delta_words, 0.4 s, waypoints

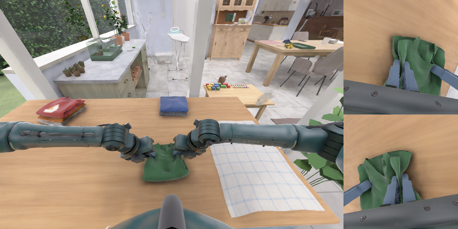R 24 460 309, -42 88 23, 91 41 7, 9. L -85 460 299, 38 88 29, 91 -41 7, 7. Base. Head 0 39. Camera 1305, 0 63 78, 100 0 0

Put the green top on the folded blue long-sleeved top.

R up 11 away 2 tipleft 1 close 1 L up 12 away 1 tipright 1 close 1 B500500500 E500500
